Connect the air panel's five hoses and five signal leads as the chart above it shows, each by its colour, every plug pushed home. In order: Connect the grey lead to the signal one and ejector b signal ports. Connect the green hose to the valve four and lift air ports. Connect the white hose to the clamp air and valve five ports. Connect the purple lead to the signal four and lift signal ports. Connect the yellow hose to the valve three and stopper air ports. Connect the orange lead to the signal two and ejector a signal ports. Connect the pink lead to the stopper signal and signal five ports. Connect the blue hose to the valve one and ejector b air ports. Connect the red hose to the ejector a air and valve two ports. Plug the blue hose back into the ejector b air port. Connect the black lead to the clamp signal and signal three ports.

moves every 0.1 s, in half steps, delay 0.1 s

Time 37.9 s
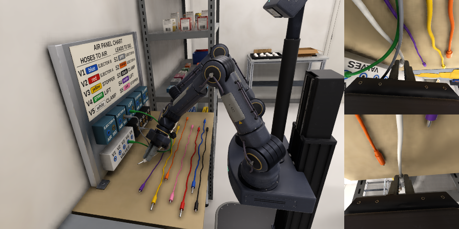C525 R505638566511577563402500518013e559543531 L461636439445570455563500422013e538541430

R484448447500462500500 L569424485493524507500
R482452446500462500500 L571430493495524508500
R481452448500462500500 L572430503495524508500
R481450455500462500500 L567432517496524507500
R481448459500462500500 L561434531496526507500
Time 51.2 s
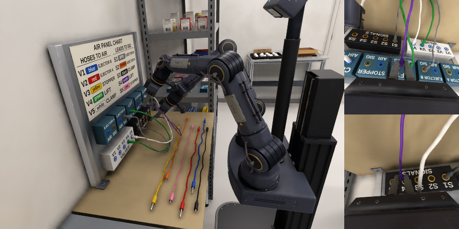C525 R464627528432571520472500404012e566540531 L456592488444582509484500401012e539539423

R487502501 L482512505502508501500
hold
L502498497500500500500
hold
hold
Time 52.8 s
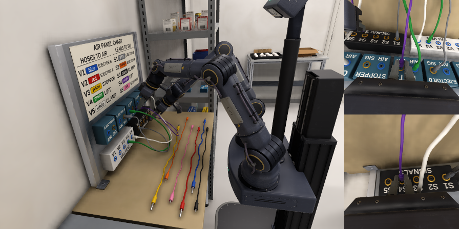C525 R459628528431571516478500403012e563542533 L450595490444582512478500402012e535541424

R476496504 L478498505
R476498504 L475496503501500503500
R474496507 L472496503
R475498506 L475498503
L483498501
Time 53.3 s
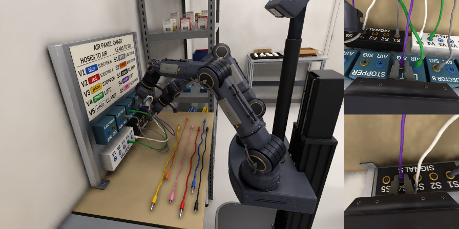C525 R454628529432572516478500403012e559545534 L446595491446583512478500402012e532544427

hold
R486496503
hold
R493498500 L491498499
R501498498 L501498498
R504498498 L504498498
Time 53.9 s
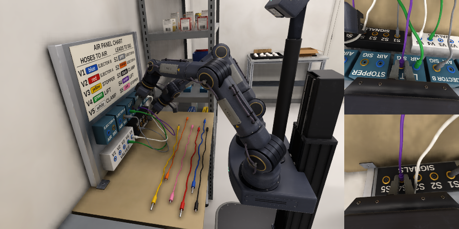C525 R454628529432572516478500403011e559545534 L446595491446583512478500402012e532544427

R504498498 L504498498
R504498498
hold
hold
hold
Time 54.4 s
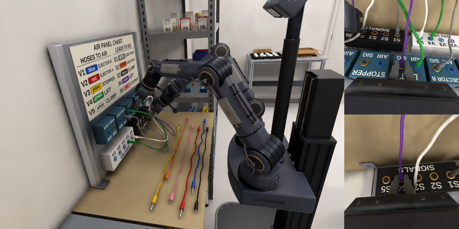C525 R454628529431571516478500403011e559544533 L446595491444582513478500402012e533543426

hold
L507496497
hold
hold
R504498498500500500511 L507496497498500499511
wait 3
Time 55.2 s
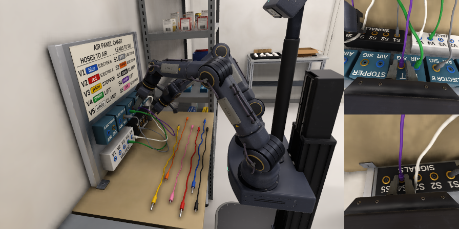C525 R454628529431571516478500402021e560544533 L447595491444582512478500403023e533543426

hold
hold
hold
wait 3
L500500500
hold
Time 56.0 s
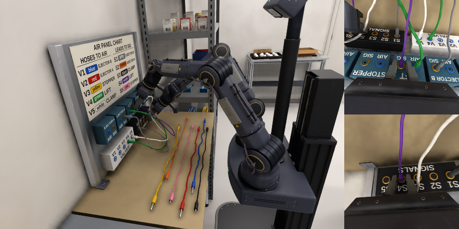C525 R454628529431571516478500403022e560544533 L447595491444582512478500402023e533543426

hold
hold
R518484495 L515478495502498501500
R534468491500502500500 L526460488502494501500
R545458493500512500500 L535450470501482503500
R545464496501520498500 L535456453501470503500
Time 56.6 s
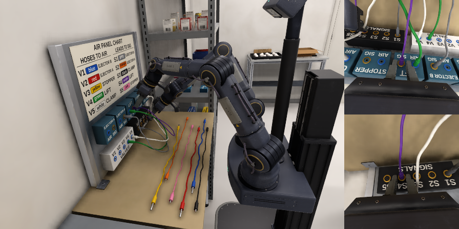C525 R458625529431571516477500403022e563542533 L449592490444582512480500402023e535542425

R544472497499524497500 L527466435501464503500
R546476498499524497500 L521476419499464502500
R548478500499526497500 L519486408498464503500
R548480500500526500500 L521496404500462504500
R545484500500526500500 L520506406500462504500
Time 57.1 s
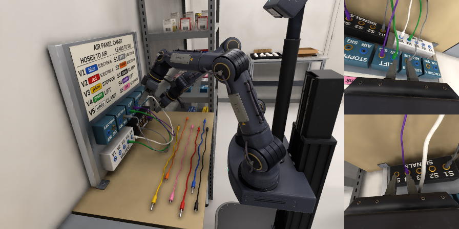C525 R470618528437572530457500410022e572537530 L456584472441580494510500401023e545536419

R544486502499526497500 L519514408498464503500
R542488501499526497500 L519520410498464503500
R542490498499526497507 L520526409499464502500
R542494498499526497500 L521532411499464502500
R542498498498526499500 L520536413498464503500
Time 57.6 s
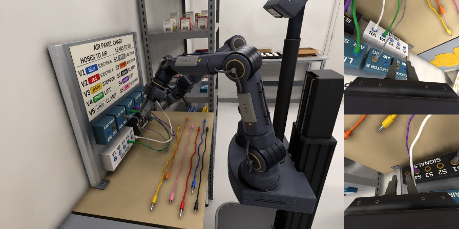C525 R481614528447573543437500422022e577535528 L460588447443578474543500410023e551533410

R542502498498526499500 L519538417496464502500
R543502496498526499500 L520540416496462502500
R540504493498526499500 L520544416496462502500
R537508490498526499500 L519546417498464503500
R530512486499526497500 L519546422496464502500
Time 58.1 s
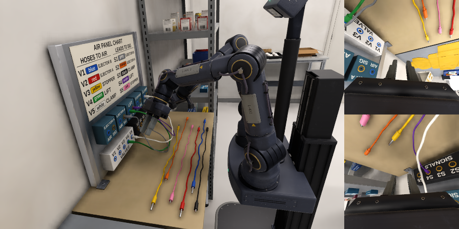C525 R492615527459574553420500440029e578535526 L465599425454576454571500429023e552533407

R525514483499526497500 L520548420496464502500
R518516479498526499500 L520552420496462502500
R512520477498526499500 L518552424496464502500
R504524479498526499500 L516552430494464501500
R501528479498524499500 L515554436494466501500
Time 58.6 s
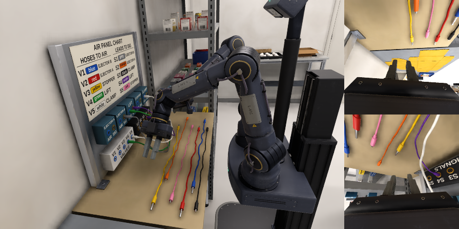C525 R497619523474575560408500460029e571536521 L470613403470573439590500457023e549534408

R500528486498522499500 L512552451496470502500
R499528490497518501500e461514487 L511546464497474501500
R499524497499514502500e470512495 L506536480499480502500
R502520501500510500500 L503528488499486502500
R502512501 L503516495
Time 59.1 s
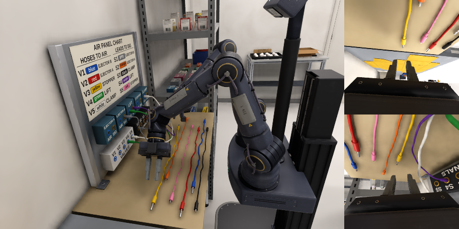C525 R497627519486576563402500478029e561539517 L472626391487571431598500482023e540537414

L503504499500498500500
L502498501
hold
hold
hold
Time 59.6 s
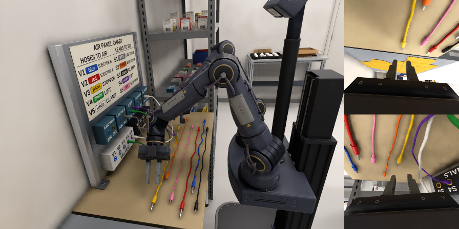C525 R497628519488576563402500480029e560539516 L472628391489571430599500485023e538539416

hold
R502498501 L503498502
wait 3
R501516506 L500516496500504500500
R502534511 L501534491500508500500
R502548511 L501546491500508500500
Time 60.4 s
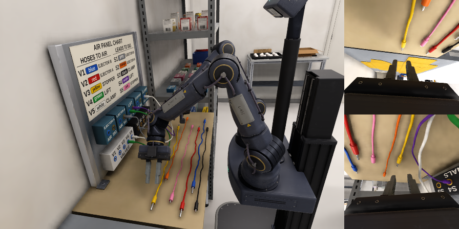C525 R497629520487576563402500480029e559540516 L472629391488571430599500484023e538539416

R502548508499500502500 L502548494500506500500
R502546504 L500546496500504500500
R502542501 L501540498
R502534501 L502532501
R502526501 L503526499
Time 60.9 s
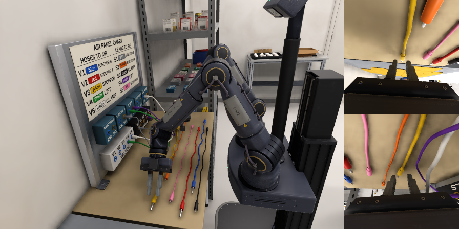C525 R497642522487576563402500480029e553543514 L472642389485571431598500479023e532542420

L503512499
R503502499
L502498501
R503498499500500500470 L502498501500502500477
hold
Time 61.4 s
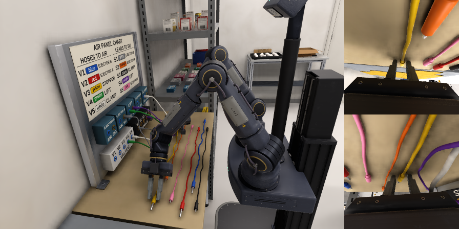C525 R497645522487577563402500480029e551544514 L472645389485571431598500479023e530544421

hold
R500500500
hold
hold
hold
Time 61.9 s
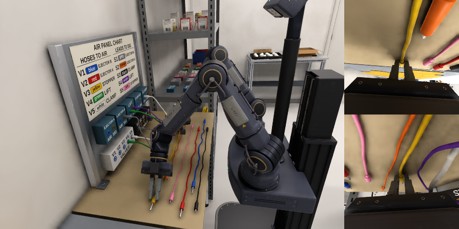C525 R497645522487577563402500480013e551544514 L472645389485571431598500478012e530544421

hold
hold
hold
R502476501500498500500 L503476499
R504454500500494500500 L501452503500506500500
R510440499500488500500 L499442516500520500500
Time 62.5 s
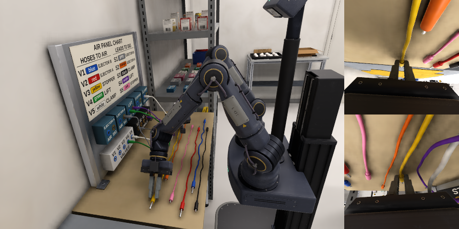C525 R496642522487577563402500479013e552544514 L472642389485571431597500478012e531543420

R517442499500480500500 L498444529499530502500
R523440498502474501500 L494446546500536500500
R525438497502472501500 L491448558500538500500
R523436493502472501500 L488452563500538500500
R518434490502472501500 L487454565500538500500
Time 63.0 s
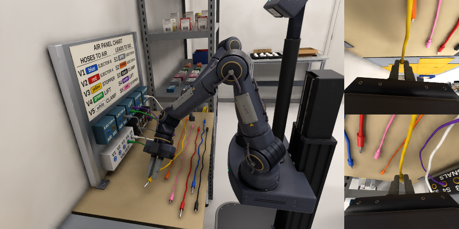C525 R502625521472576558410500457013e572535522 L469627402463571440585500447012e546535412

R509432487502472501500 L486454562500538500500
R501432484500474500500 L484456559500538500500
R489432481500474500500 L481460556502538501500
R481434478500472500500 L480464554502538501500
R473438476502472501500 L477466554500538500500
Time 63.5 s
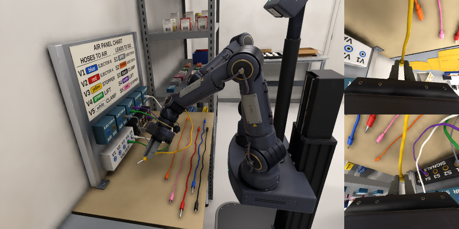C525 R501609517459576551422500437013e584533527 L465617417446571455564500423012e551533407

R468446472502472501500 L475470555500538500500
R461452473500472500500 L472476556500538500500
R454458471500472500500 L470484554500538500500
R449468472500472500500 L472496556500538500500
R443476473500472500500 L475508555502538501500
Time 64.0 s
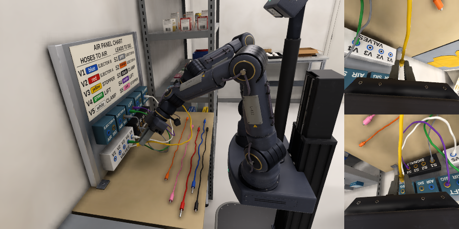C525 R491596510447576539441500419013e587533528 L458611431434571476533499406012e552533404

R437482476497472501500 L480520554502538501500
R433488479497474501500 L485534550500538500500
R429494481500474500500 L487546546500538500500
R427500484500474500500 L486552541502536501500
R434506489500476500500 L486548534502532501500
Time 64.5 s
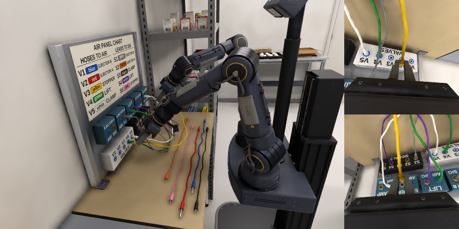C525 R472593504440576524463500407013e577535526 L452619445430571500499500400012e548534406

R445510493500480500500 L484540525500528500500
R456512498500484500500 L483530515500522500500
R470512502499488502500 L483518508502516501500
R486506500 L490508505
L497502501500504500500
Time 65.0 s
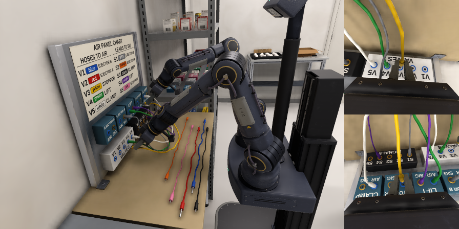C525 R459596503437577514478500403013e567538526 L447628450431571516478500402012e540537410

R503498499500500500500
hold
hold
hold
R489498502 L491498504
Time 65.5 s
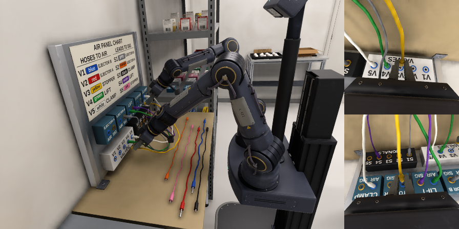C525 R460596503437577514478500403013e567538526 L447628450431571516477500403012e540537409

R478498505 L477496507500498500500
R470498507 L471498508
R472496506 L472498506
R472496506 L472496506
R468496506 L468496506
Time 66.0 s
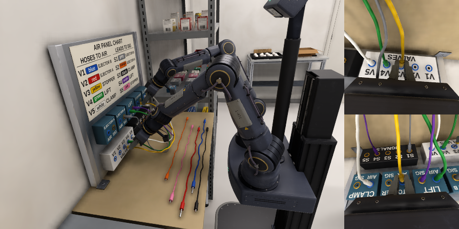C525 R454596505438577514478500403013e563540525 L442628452432571515478500402012e536539410

R464498508 L465496506501500503500
R461496509 L460496507
R463496510 L465496506
L479496503
hold
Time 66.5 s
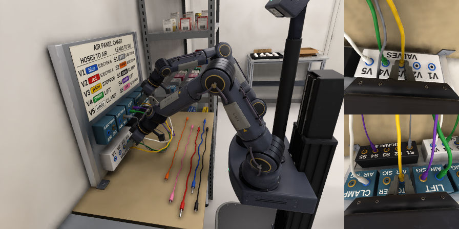C525 R449596505440578514478500403013e557542524 L438628453432572515478500402012e531542409

hold
R493496503 L492496502
R504498500 L503498499
L506498499
R504498500
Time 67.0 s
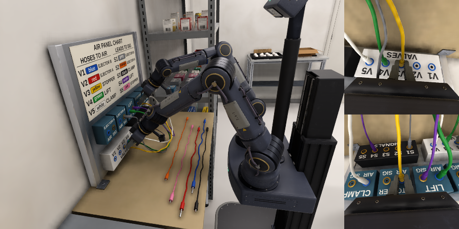C525 R449596505438577514478500403013e558542525 L438628453431571515478500402012e532541410

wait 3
R504496500
R507496500
hold
hold
R507494500500500500510 L504496500500500500511
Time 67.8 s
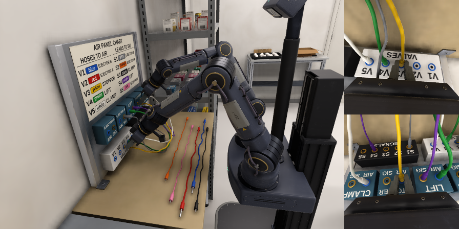C525 R449596505437577514478500402013e559541525 L438628453431571516478500402012e533541411

hold
hold
hold
L503498499
hold
